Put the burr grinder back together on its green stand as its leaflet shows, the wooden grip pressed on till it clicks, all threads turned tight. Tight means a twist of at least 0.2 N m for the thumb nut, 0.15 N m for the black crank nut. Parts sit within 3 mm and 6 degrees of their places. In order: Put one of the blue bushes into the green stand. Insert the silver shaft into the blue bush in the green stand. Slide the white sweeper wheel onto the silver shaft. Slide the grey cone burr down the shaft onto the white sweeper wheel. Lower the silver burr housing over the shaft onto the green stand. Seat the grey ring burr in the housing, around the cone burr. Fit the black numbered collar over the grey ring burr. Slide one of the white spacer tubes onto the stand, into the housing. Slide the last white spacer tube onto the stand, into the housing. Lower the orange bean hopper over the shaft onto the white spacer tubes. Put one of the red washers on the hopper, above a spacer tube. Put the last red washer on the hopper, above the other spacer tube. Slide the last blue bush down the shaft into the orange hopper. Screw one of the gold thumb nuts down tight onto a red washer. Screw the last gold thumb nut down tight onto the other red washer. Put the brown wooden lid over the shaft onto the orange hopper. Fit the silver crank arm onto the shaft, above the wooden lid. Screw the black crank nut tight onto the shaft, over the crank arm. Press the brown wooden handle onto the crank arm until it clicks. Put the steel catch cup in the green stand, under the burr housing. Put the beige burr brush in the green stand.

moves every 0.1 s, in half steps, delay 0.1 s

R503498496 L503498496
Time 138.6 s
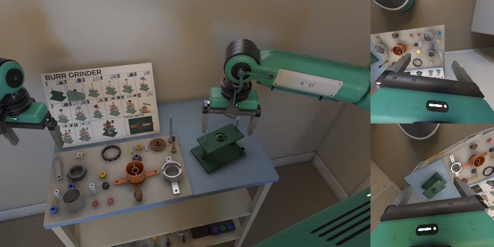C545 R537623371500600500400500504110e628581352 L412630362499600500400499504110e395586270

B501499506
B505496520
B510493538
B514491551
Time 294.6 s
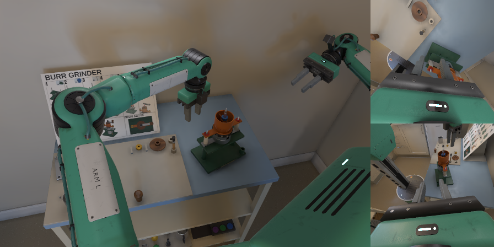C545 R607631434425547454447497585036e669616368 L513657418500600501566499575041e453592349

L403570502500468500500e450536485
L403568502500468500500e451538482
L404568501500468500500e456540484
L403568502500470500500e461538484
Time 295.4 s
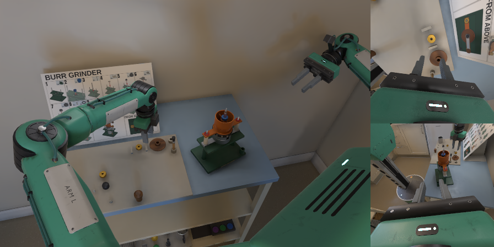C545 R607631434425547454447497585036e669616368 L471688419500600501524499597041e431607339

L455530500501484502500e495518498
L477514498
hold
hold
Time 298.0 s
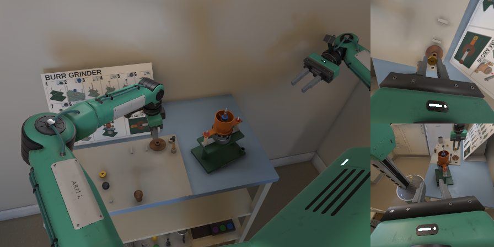C545 R607631434425547454447497585036e669616368 L482682421500600501459499591025e435604342

L596430503500416500500e565462526
L596430503499414498500e572460526
L595430501499416498500e574460523
L597428500500416500500e577462519
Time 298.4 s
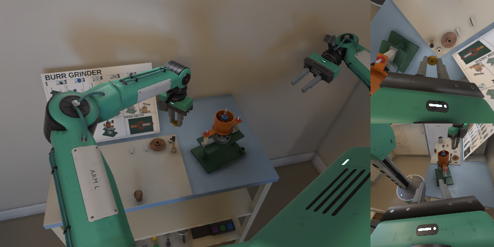C545 R607631434425547454447497585036e669616368 L504667423500600500413500549025e448594347

L596428503502414499500e582462517
L596428503502414499500e588462514
L596430503500416500500e591472512
L596430503500416500500e596474508
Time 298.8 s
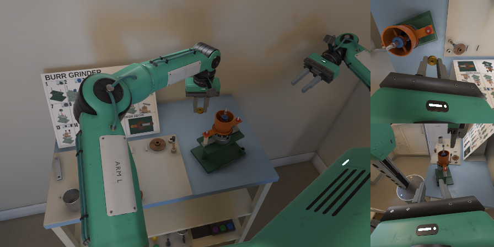C545 R607631434425547454447497585036e669616368 L525651424500600501401500487025e465584350

L596436503502414499500e599478506
L595446501502416499500e600486503
L593474502501418497500e601504505
L587506503501422497500e593522507
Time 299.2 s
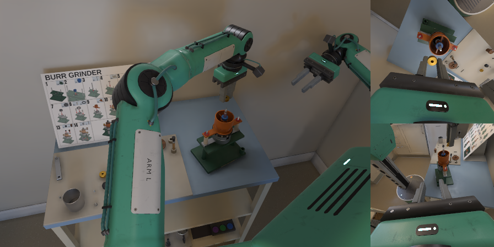C545 R607631434425547454447497585036e669616368 L547639426500600500429500430025e486578352

L564552501502440499500
L540588500500462500500e533562521
L517584498500482500500e511562521
L504560498e505544513
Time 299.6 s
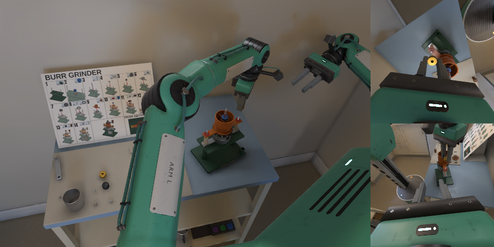C545 R607631434425547454447497585036e669616369 L560652427500600499461500408025e500585354

L497530495502500499500
hold
L498496496
hold
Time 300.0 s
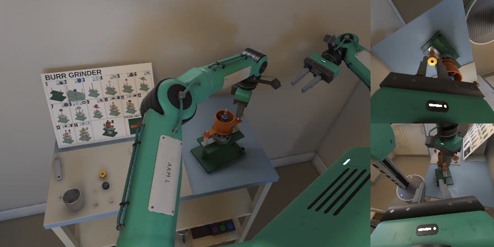C545 R607631434425547454447497585036e669616368 L560658427501600500462501408025e499590356

hold
L499502498
L498506496
L498508496
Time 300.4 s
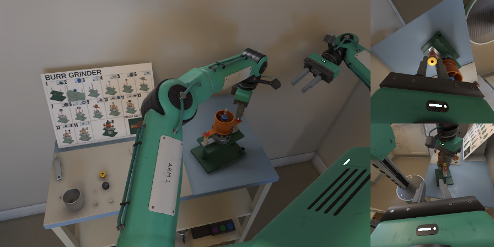C545 R607631434425547454447497585036e669616368 L560659427501600500462500408025e499590356

L496508497
L498510496
L498510496
L498510496
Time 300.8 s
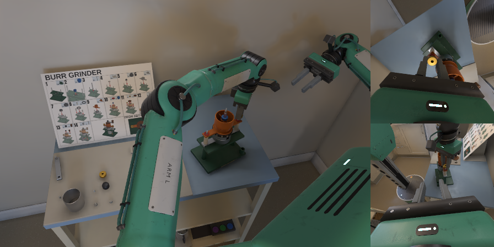C545 R607631434425547454447497585036e669616368 L560662427501600500462501408025e499591356

L498508496
hold
L498500496
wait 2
L498500496500550500500e505512502
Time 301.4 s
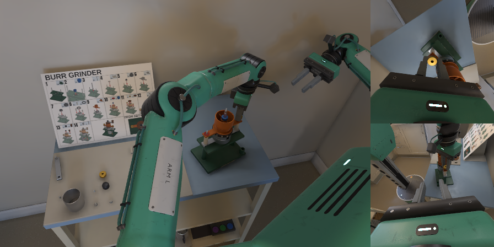C545 R607631434425547454447497585036e669616368 L560663427501600500462501408025e499592357

L498498496501598502500
L498498496501616502500
L498498496500618500500e498520505
L498498496498616501500
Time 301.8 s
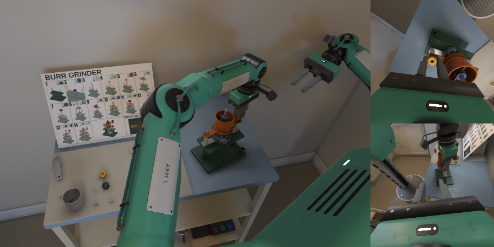C545 R607631434425547454447498585036e669616368 L560663427500600501417501444025e497594357

L498498496498616501500e504522504
L498498496500616500500
L498498496500616500500e502518504
L498498496500616500500
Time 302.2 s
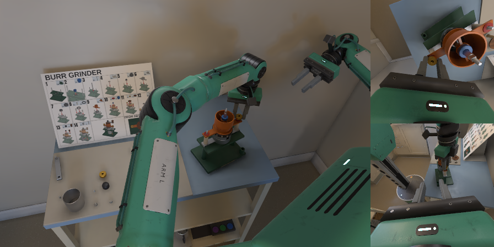C545 R607631434425547454447497585036e669616368 L560663427500600501404500528025e496597358

L498498496500616500500e504516503
L498498496500616500500
L498498496501616502500
L498498496501616502500e505516502
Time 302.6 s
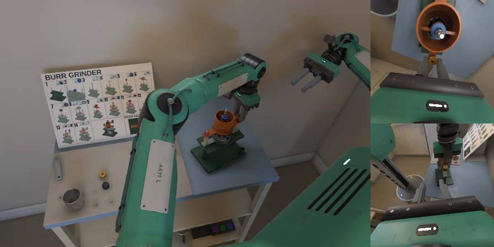C545 R607631434425547454447497585036e669616368 L560663427501600501461500592025e495600359

L498498496500616500500
L498498496500616500500e505514502
L498498496500616500500
L498498496501616502500e505514502
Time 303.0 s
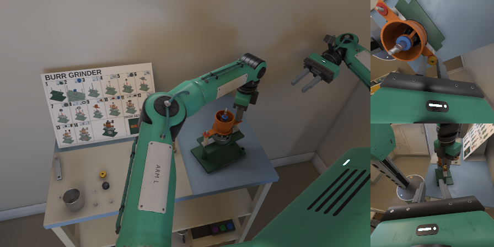C545 R607631434425547454447498585036e669616368 L560663427501600501546499589025e494602359

L498498496500616500500
L498500496500616500500e508512503
L498500496500618500500
L498500496501616502500
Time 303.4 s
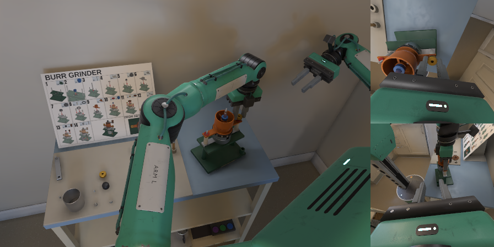C545 R607631434425547454447497585036e669616368 L560663427501600501598499521025e494604359

L498500496501608502500e507512501
L500498496500568500500
L500500496500522500510
L500500496500504500508
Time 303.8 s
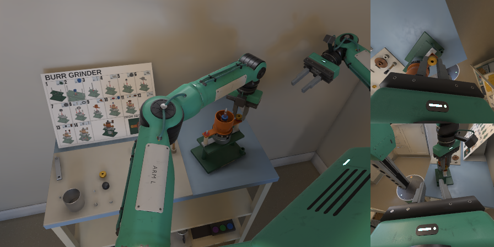C545 R607631434425547454447497585036e669616368 L560663427501600501587500451025e494605360

L498498496
hold
L496496497500492500500
L496498497500454500500
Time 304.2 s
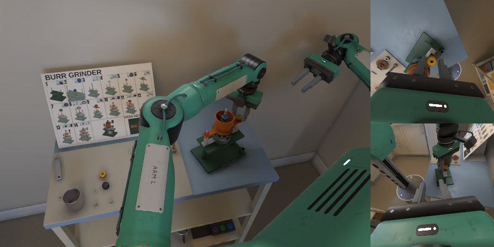C545 R607631434425547454447497585036e669616368 L560663427501600501586500449033e494606360

L498498496500412500500e511498499
L498498496502392499500
L498496496502390499500e509494500
L496498497499392498500
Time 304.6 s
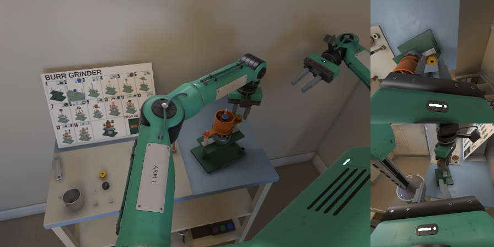C545 R607631434425547454447497585036e669616368 L560663427500600501600500502033e494605360

L499498498499390498500e513496498
L498498496500392500500
L498496496500392500500
L498498496500392500500e513496498
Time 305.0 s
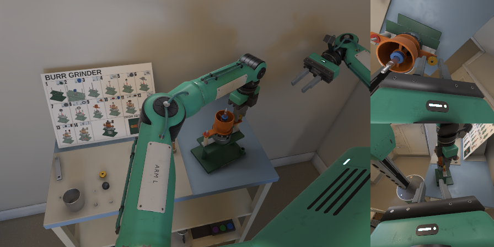C545 R607631434425547454447498585036e669616368 L560663427500600501566499575033e494603359

L496498497500390500500
L498498496502392499500e511494499
L498498496502390499500
L496498497500390500500e513496498
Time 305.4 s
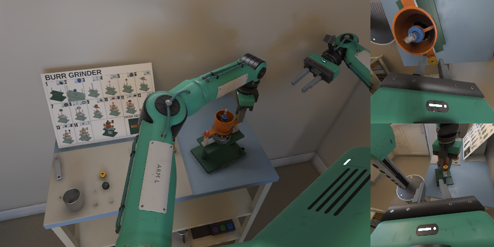C545 R607631434425547454447497585036e669616368 L560663427500600501490499599033e495601359

L498498496499392498500
L498498496499390498500e513494498
L498498496500392500500
L499496498502392499500
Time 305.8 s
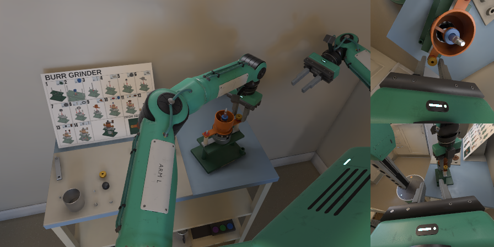C545 R607631434425547454447497585036e669616368 L560663427500600500420500559033e496598358

L498498496502392499500e513494498
L496498497500390500500
L498496496499392498500e514496497
L498498496501390497500
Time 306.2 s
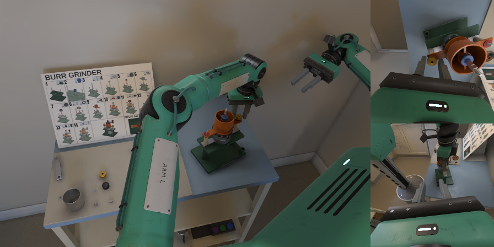C545 R607631434425547454447498585036e669616368 L560663427500600501402500481033e497596358

L498498496502392499500e513494498
L498498496500390500500
L499496498500392500500e519496497
L499498498502392499500
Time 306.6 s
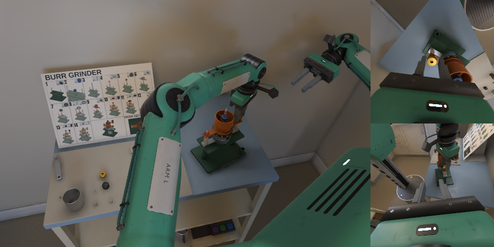C545 R607631434425547454447497585036e669616368 L560663427500600500448500415033e498593357

L498498496502390499500
L497498495499392498500
L498498496499400498468
L499498498502438499500
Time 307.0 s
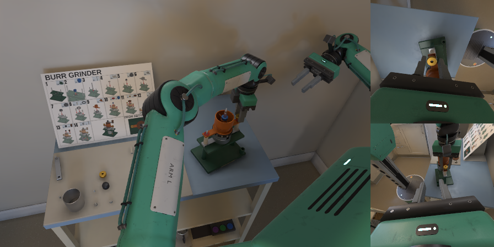C545 R607631434425547454447497585036e669616368 L560663427500600500527500404033e500591356

hold
L498498496500496500500
hold
hold
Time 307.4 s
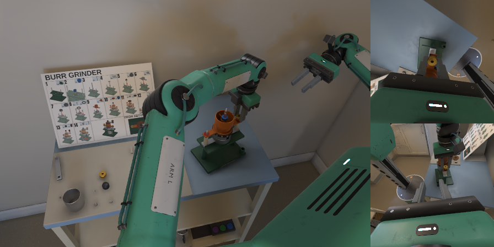C545 R607631434425547454447497585036e669616368 L560663427500600501553500415025e500591356

L498498496500546500500
L498498496500592500500
L498498496500608500500e496522504
L500498496500610500500
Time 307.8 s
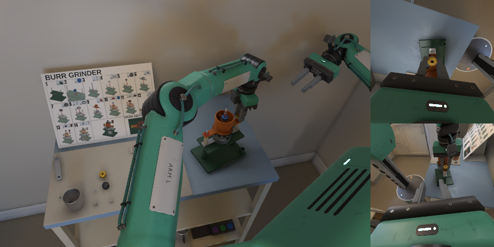C545 R607631434425547454447497585036e669616368 L560663427500600501522501402025e499593357

L500498496500610500500e500520504
L500498496500610500500
L500498496500608500500e500520504
L497498495500608500500
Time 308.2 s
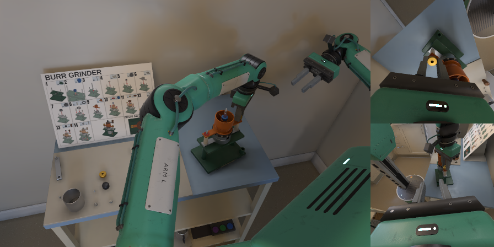C545 R607631434425547454447497585036e669616368 L560663427500600501442501418025e497595358

L497498495498608501500e504518503
L497498495498608501500
L499498494500610500500
L497498495500610500500e504516504
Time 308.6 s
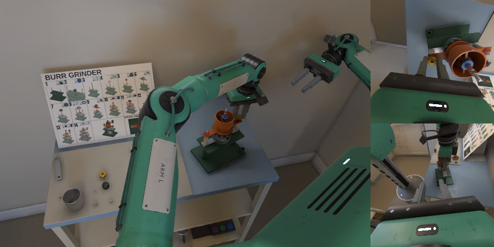C545 R607631434425547454447498585036e669616368 L560663427501600501401501486025e496598358

L497498495499608503500
L497498495499608503500
L497498495500608500500e504518504
L497498495500610500500
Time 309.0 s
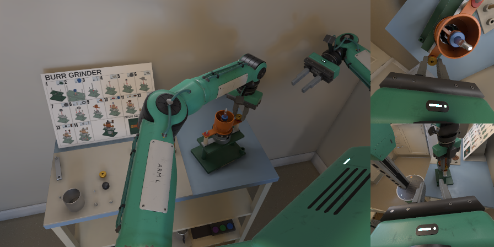C545 R607631434425547454447497585036e669616368 L560663427500600501423500564025e495601359

L497498495499610503500e510514502
L497498495499610503500
L497498495500610500500e506514504
L497498495500610500500
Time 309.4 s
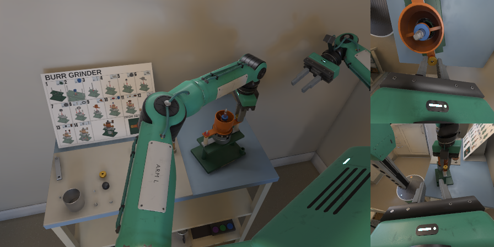C545 R607631434425547454447497585036e669616368 L560664427500600501495499600025e494602359

L497498495500608500500e506516504
L497498495498608501500
L499498494498608501500e512510501
L500498496500610500500
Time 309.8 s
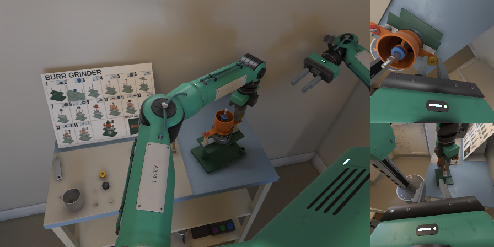C545 R607631434425547454447498585036e669616368 L560664427500600501570499571025e494605360

L499498494501610502500
L497498495501610502500e508512503
L497498495498608501500
L499498494498602501500e512508501
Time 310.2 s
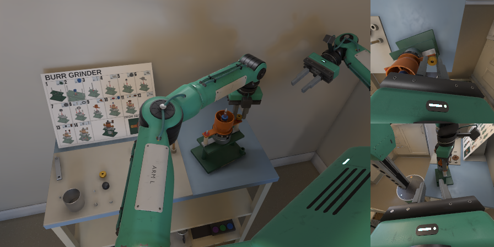C545 R607631434425547454447498585036e669616368 L560664427500600501600500496025e493606360

L500498496500562500500
L500498496500522500510
L500498496500504500508
L498498496
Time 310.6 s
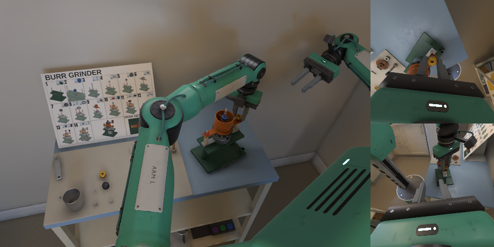C545 R607631434425547454447497585036e669616368 L560664427500600501587500450034e494606360

hold
L496498497500492500500
L498498496500454500500
L498498496500412500500
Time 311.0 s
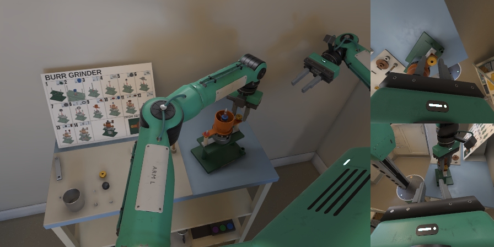C545 R607631434425547454447497585036e669616368 L560664427500600501587500451033e494607360

L498498496502392499500e506498499
L498498496502390499500
L496496497500390500500e510494497
L496498497499392498500
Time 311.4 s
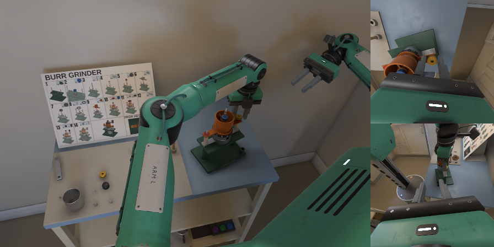C545 R607631434425547454447497585036e669616368 L560664427500600501597500523033e493606360

L499498498502392499500e511496499
L498498496500390500500
L498496496500390500500e513496498
L498498496499392498500
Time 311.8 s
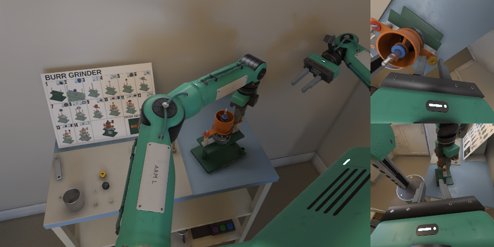C545 R607631434425547454447497585036e669616368 L560664427500600501549499587033e494604359

L498498496502392499500e512496501
L496498497502390499500
L498496496500390500500e512494496
L496498497499392498500
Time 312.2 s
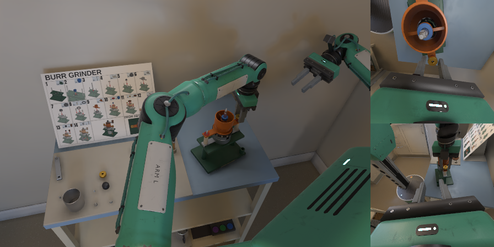C545 R607631434425547454447497585036e669616368 L560664427500600501469499595033e494602359

L499498498499390498500e513496498
L498498496500390500500
L498496496502392499500
L498498496502392499500e510494497
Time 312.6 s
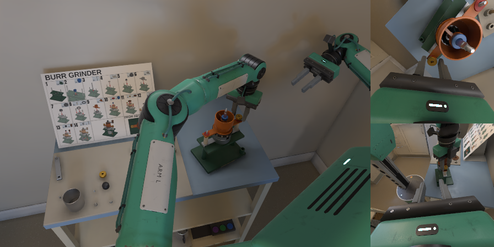C545 R607631434425547454447497585036e669616368 L560664427500600500409500541033e495600359

L496498497499390498500
L501498497499390498500e513494495
L498498496500392500500
L498496496500390500500
